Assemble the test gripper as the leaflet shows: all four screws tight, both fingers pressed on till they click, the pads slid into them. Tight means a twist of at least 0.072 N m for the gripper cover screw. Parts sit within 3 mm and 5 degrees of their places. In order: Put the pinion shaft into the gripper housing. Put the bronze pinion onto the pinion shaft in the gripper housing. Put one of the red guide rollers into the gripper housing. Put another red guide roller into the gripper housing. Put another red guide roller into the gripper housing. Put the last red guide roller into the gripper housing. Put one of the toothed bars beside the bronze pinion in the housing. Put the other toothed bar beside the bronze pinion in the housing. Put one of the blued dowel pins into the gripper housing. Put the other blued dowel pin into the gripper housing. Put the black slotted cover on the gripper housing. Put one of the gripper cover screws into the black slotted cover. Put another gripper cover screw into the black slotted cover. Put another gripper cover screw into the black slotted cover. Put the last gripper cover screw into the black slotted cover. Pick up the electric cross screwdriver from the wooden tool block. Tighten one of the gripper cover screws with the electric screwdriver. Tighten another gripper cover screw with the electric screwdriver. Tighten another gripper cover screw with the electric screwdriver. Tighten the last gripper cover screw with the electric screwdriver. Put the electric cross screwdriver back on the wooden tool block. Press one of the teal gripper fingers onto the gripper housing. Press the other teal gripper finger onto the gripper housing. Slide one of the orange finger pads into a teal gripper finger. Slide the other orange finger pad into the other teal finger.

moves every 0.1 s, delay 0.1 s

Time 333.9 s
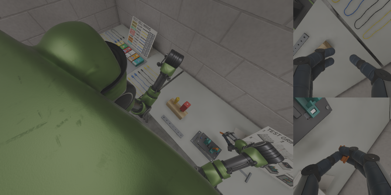C565 R637683258492578562480438576000t500491645i512503644m488513647e562653204 L539647362501600500515500599029t500524645i512478646m488477647e492651300

R489492489507479503500
R489494490510480504500
R490494490511482504500
R489494492504484501500
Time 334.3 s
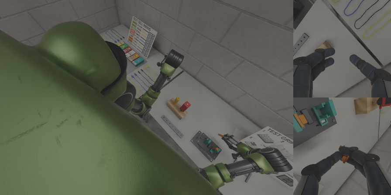C565 R633680254472571564465430562000t500491645i512503644m488513647e564653203 L539647362501600500515500599029t500524645i512478646m488477647e492651300

R489494493495485496500
R489494495487487491500
R490495497484490489500
R491495498483491487500
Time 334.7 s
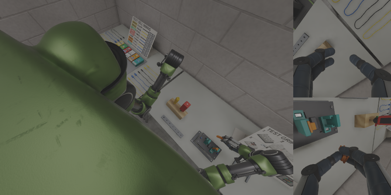C565 R630679252465575556453434558000t500491645i512503644m488513647e563653204 L539647362500600500515500599029t500524645i512478646m488477647e492651300

R491495498484492486500
R491496497484492486500
R490496497485492486500
R489496497485491486500
